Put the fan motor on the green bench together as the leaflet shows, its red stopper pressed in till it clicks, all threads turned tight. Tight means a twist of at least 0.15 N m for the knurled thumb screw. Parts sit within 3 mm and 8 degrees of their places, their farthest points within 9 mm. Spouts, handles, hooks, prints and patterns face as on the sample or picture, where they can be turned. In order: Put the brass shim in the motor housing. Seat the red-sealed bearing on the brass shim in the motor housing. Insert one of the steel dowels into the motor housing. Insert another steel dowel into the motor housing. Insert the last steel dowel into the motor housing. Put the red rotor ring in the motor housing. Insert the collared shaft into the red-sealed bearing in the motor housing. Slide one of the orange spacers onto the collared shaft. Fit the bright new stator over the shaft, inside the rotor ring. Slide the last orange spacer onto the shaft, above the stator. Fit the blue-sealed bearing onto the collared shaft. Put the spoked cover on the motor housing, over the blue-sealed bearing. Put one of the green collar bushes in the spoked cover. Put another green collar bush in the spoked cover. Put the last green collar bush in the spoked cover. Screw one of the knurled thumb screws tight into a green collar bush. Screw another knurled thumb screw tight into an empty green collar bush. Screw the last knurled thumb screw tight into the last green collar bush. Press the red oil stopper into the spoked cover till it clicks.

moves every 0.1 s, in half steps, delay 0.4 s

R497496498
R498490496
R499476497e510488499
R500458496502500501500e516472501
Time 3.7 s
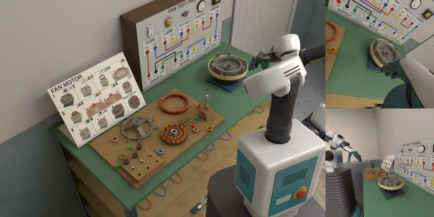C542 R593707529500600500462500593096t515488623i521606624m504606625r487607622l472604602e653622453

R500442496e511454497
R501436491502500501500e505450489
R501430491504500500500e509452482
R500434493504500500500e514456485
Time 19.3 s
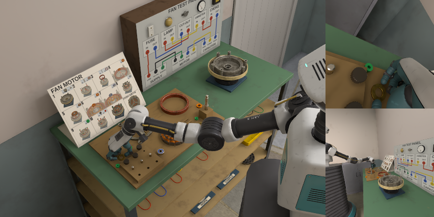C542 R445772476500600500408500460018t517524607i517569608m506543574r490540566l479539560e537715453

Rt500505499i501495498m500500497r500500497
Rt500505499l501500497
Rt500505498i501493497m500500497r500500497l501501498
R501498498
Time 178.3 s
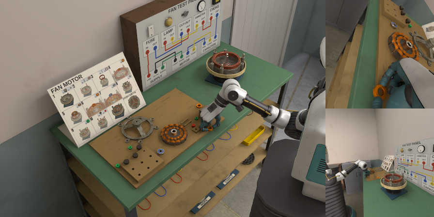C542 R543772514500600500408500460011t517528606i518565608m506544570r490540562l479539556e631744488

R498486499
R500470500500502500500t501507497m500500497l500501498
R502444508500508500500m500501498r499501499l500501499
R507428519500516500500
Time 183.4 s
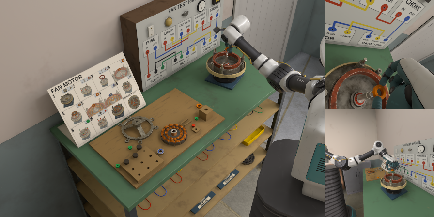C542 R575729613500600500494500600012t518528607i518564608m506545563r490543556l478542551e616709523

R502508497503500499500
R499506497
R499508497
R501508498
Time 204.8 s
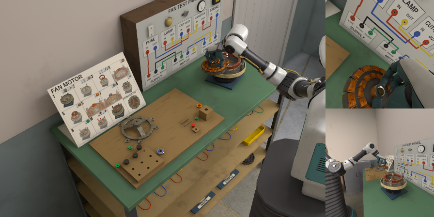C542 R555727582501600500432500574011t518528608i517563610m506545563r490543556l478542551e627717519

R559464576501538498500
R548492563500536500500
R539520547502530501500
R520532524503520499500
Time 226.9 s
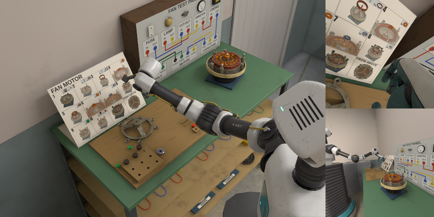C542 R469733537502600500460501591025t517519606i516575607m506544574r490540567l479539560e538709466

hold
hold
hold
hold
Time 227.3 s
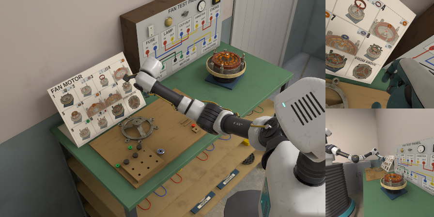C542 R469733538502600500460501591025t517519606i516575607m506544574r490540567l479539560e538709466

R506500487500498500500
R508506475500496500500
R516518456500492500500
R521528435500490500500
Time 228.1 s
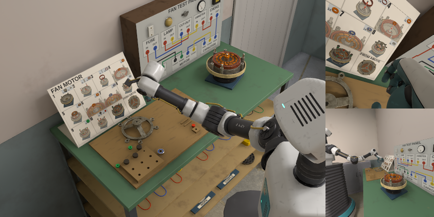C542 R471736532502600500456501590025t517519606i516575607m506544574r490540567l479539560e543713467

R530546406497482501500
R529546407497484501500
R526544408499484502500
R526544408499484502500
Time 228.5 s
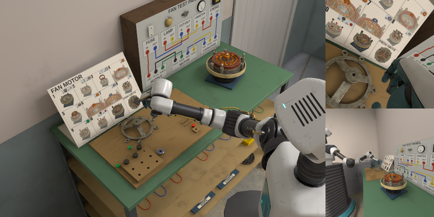C542 R477745514501600501447500585025t517519606i516575607m506544574r490540567l479539560e562719469

R525542414500486500500
R523536425498488499500
R516524447498490499500
R509514466
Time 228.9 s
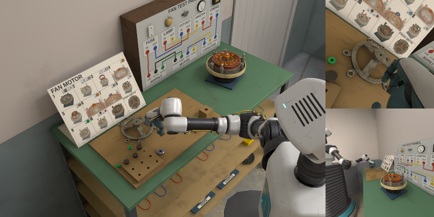C542 R482754498500600501439500579025t517519606i516575607m506544574r490540567l479539560e576722469

R503506483
hold
hold
hold
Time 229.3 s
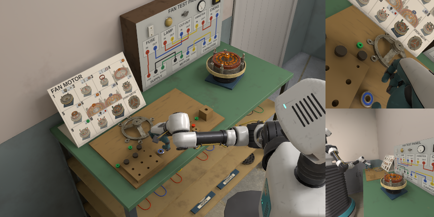C542 R487762483500600500432500573025t517519606i516575607m506544574r490540567l479539560e583729463

R501498498
R501502498
R502514497
R500524496501498503500
R500530496
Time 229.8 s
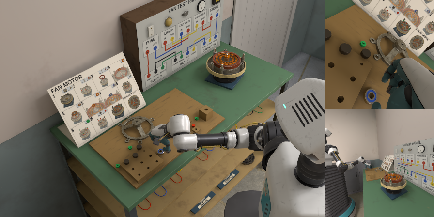C542 R487763482500600500432500573025t517519606i516575607m506544574r490540567l479539560e584730461

R499528497
R501526498
R501516498
hold
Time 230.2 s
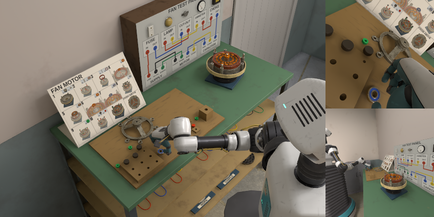C542 R487766481499600500431499572025t517519606i516575607m506544574r490540567l479539560e585732459

hold
hold
Rt500505500i500495500
R499498497
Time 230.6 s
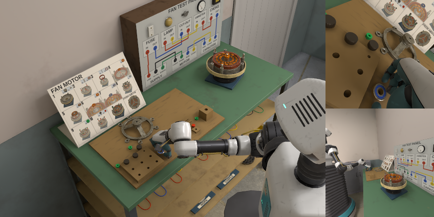C542 R488771481499600500431499572025t517519606i516575607m506544574r490540567l479539560e585734456

Ri500495500
Ri500495500
Ri500495500
Rt501502500i501495500
Ri500500499
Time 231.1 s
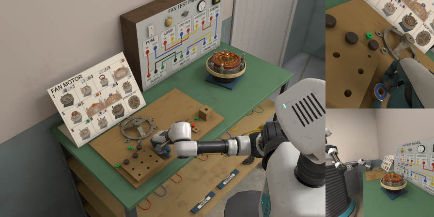C542 R488772481499600500431499572019t517523606i517570608m506544574r490540567l479539560e585735456

Rt500503499i500497498r500500499l500500499
Rt500507497i501492496m500500497r500500497l500500497
Rt500510496i502488495
Rm500500497r500500497l501500497
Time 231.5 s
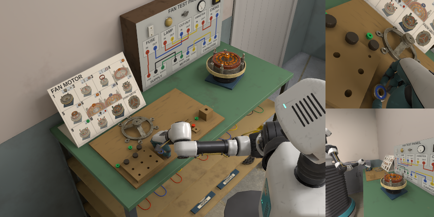C542 R488772481499600500431499572016t517524607i517566608m506544574r490540567l479539560e585735456

Rt500511496i502487495m500500497r500500497l501501497
Rm500500497r500500497
Rm500500497r500500497l500500498
Rm500500497r500500497l500500498
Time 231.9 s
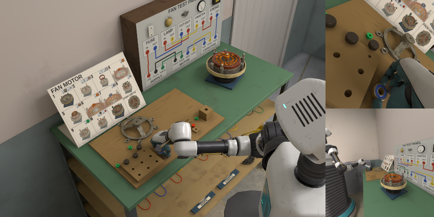C542 R488772481499600500431499572014t517526606i517566607m506544571r490540564l479539557e585735456

hold
Rm500500497r500501497l500501498
R498498499
hold
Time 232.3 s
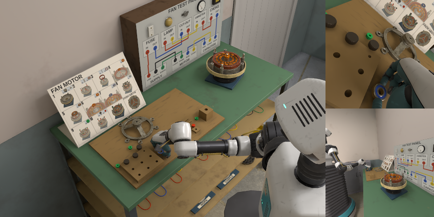C542 R488771481499600500431499572014t517526607i517566608m506544567r490540560l479540554e585735456

Rm500501498r500501499l500501499
hold
hold
R499486497r499502499
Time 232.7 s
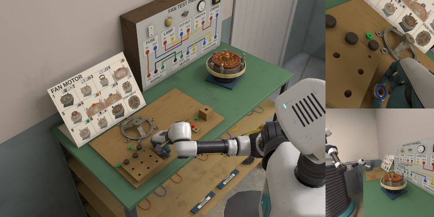C542 R487771481499600500431499572014t517526607i517566608m506544564r490541557l479541552e585735456

R499472502500502500500
R499452525500508500500
R500442554500516500500
R500438580500522500500
R502440593500526500500
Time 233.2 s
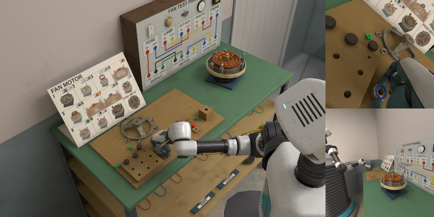C542 R487770481499600500431499573014t517526607i517566608m506545563r490542556l478541551e585734456

R500440599500528500500
R500440599500528500500
R500440599501530498500
R500440599503530499500
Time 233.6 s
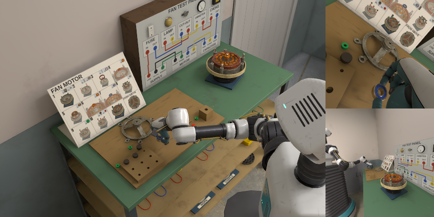C542 R487760494499600500440500580014t517526607i517566608m506545562r490543556l478541551e584723467

R500442599502530501500
R502442600502528501500
R500442599502528501500
R501444597503528499500
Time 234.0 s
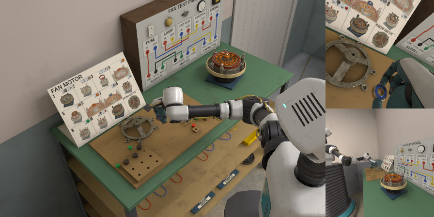C542 R487748514500600500458500591014t517526607i517566608m506545562r490543556l478541551e579710477

R501448590501526498500
R500452580501524498500
R500464557503518499500
R501476533503510499500
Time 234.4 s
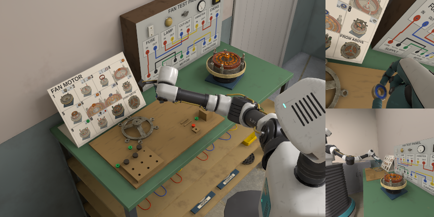C542 R487737535499600500477500597014t517526607i517566608m506545562r490543556l478541551e567709477

R502486513503504499500
R502492501
hold
hold
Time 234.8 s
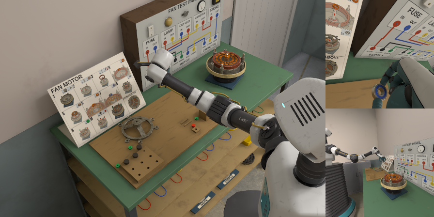C542 R487729550499600500492500600014t517526607i517566608m506545562r490543556l478541551e548706473

hold
hold
hold
R505494496
hold
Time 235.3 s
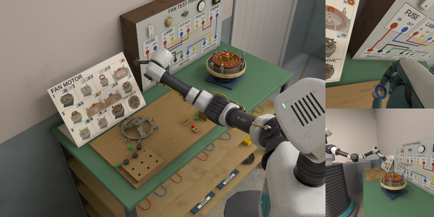C542 R487728552500600501493499600014t517526607i517566608m506545562r490543556l478541551e545705473

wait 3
B500496495
B499488486
B498478476
R506500506499502502500 B497470467
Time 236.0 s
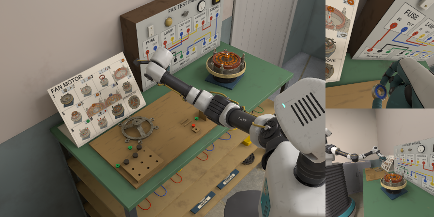C542 R487728552500600501493499600014t517526607i517566608m506545562r490543556l478541551e545705473

R506500506 B497464460
B496459453
B495457451
B495456449
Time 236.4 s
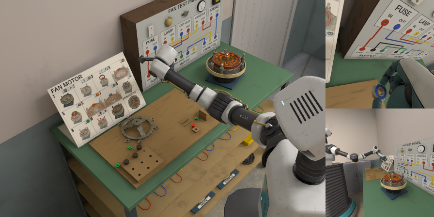C542 R495727558500600501497499600014t517526607i517566608m506545562r490543556l478541551e550705479

B495457450
B496459453
B497465460
B497471467
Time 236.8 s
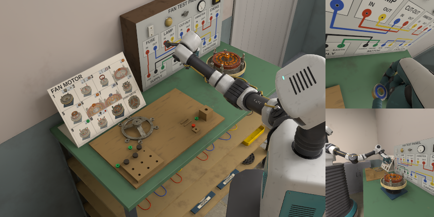C542 R526728585499600501511500599014t517526607i517566608m506545562r490543556l478541551e570705497

B498478475
B499486485
hold
hold
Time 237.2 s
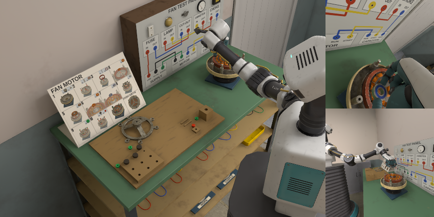C542 R558728605499600501523500597014t517526607i517566608m506545562r490543556l478541551e594705514

hold
hold
hold
hold
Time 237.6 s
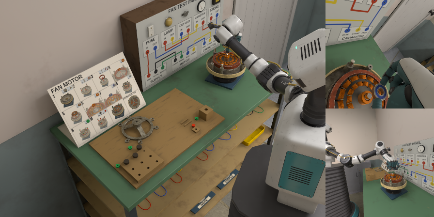C542 R576728614499600501529500596014t517526607i517566608m506545562r490543556l478541551e603705519

hold
hold
hold
hold
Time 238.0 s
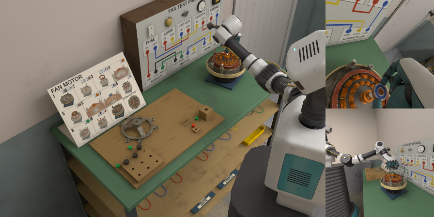C542 R575728613499600501529499596014t517526607i517566608m506545562r490543556l478541551e602705519

R502508497
R502520497501500503500
R502528497
R501524498501500503500
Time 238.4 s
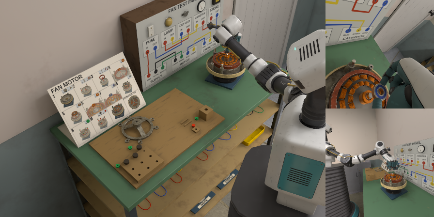C542 R575728613499600501529499596014t517526607i517566608m506545562r490543556l478541551e602705519

R502520497
R500512496
R500506496
R500504496
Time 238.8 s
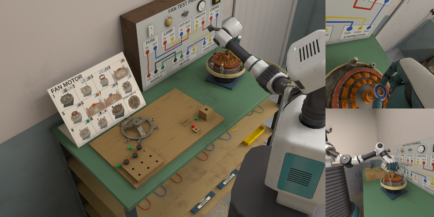C542 R575732613498600501529500596014t517526607i517566608m506545562r490543556l478541551e604706518

R500504496
R500508496
hold
hold
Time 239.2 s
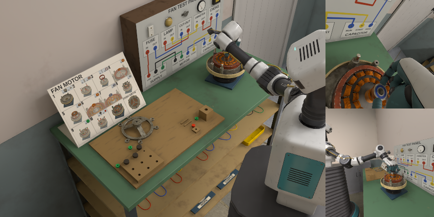C542 R575736613498600501529500596014t517526607i517566608m506545562r490543556l478541551e604707518

hold
R500498496
R500494496t499507497i502491496
R502492497t500503499i501497499
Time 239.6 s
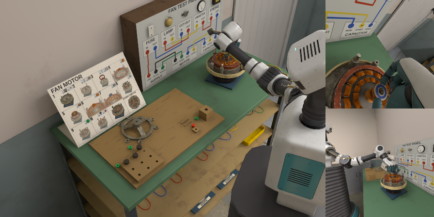C542 R575736613498600501529499596014t517526607i517566608m506545562r490543556l478541551e604708518

Rt500499500i500501500
Rt500496501i499503500
Rt500494500i499505500
Rt499493500i499507499m500499505r500498504l500500503
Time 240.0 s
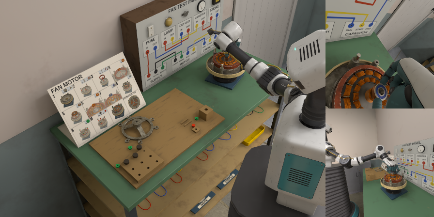C542 R575736613498600501529500596014t517526607i518566608m506545562r490543556l478541551e604708518

Rt500498499i500505499m500499506r500499504l500499503
Ri500502500m500500506r500498507l501498506
Rm500500506r500500504l500499503
R500492496m500500505r500501503l500500503
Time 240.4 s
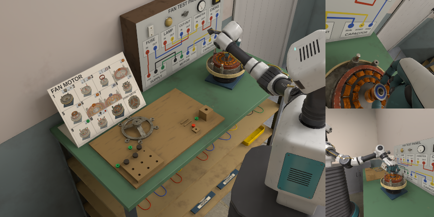C542 R575736613498600501529500596021t517521607i517570608m506545563r490543556l478541551e604707518

R501488494499500497500m500500504r500500502l500500502
R501484494m500500502r500500502
R501484494499500497500t500506500i500494500r500499503l501499502
R502484497t501512500i501488500r500499502
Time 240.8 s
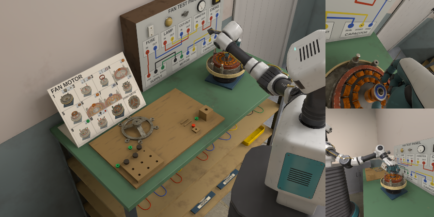C542 R575736613498600501529500596024t517520606i517574608m506544571r490541563l478540556e604707518

R502484497i502488500
R502486497t501507500i501494500
Rt499496500i500499499
Rt499497499i500496498m500500499r500500498l500500499
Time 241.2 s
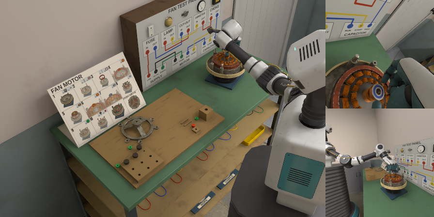C542 R575734613499600500529500596022t517522606i517572608m506544574r490541565l478539559e603707518

R500498496t500499500i500499500m500500501r500500499l501500500
R500500496t501503500m500500501r500500501
R500502496t501504501r500500501l500500501
R502502497t500502499i500497499m500500499l500501500
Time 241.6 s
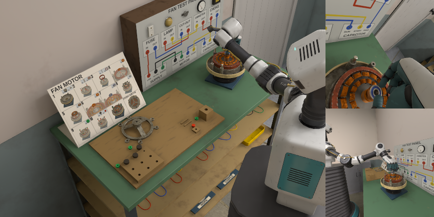C542 R575732613500600500529500596008t517530606i518562608m506544574r490540566l479539559e603706518

R502502497t500502500i499500500m499500500l500500501
R502506497i500501500l501500500
R500510496
R500514496
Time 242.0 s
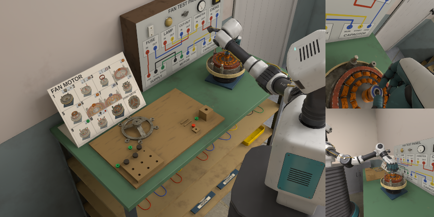C542 R575733613500600500529500596005t518532607i518561608m506544574r490540566l479539560e603706518

R501520494
R501526494m501500500
R499528494i499501502
R499534494t500500501i500500501
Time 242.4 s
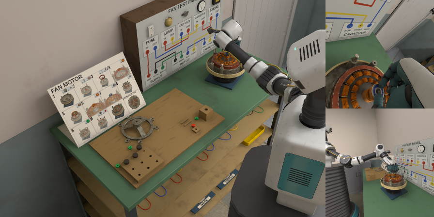C542 R576734613500600501529499596004t518534606i518561607m506544574r490540566l479539560e603707518

R497538493t500503500i500497500m500500497r500500497l500500498
R497540493t501505499i501494499l500500497
R495540492m500500497r500500497
R495538492t501500503i500499502m500500497r500500497l501500497
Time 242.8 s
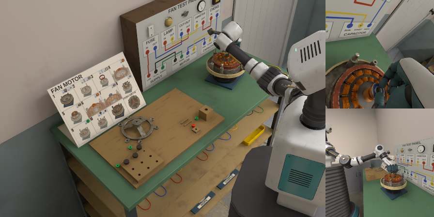C542 R576735613499600502529498596001t518535604i518560606m506544574r490540566l479539560e604708518

Rt500497504i499501504m500500497r500500497
Rt500496504i499502504m500500497r500500497l501501498
R495534492t500495505i499503505m500500497r500500497l500501498
Rt500494505i499504505r500501498
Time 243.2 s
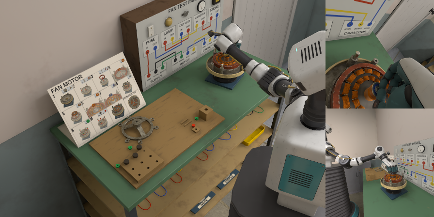C542 R576737613499600503529498596000t518541600i520555602m507544571r490540563l479539557e604708517

R495536492i499505505m499500500r500501500l500501500
R494540491t500493505m500500502r500501502l500500502
R494542491m500500503r500500503l500499503
Rt500494506m500500503
Rm500500503r500500502l500499502
Rt500495506
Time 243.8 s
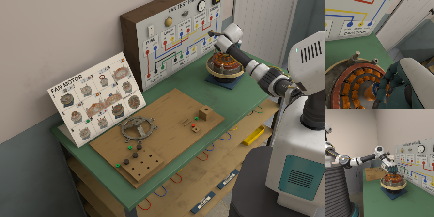C542 R576737613499600503529498596000t518541601i520555602m506544567r490541559l479540553e605709517

hold
hold
R494534491
R494526494m500500501r500500501
R496510495l501500501
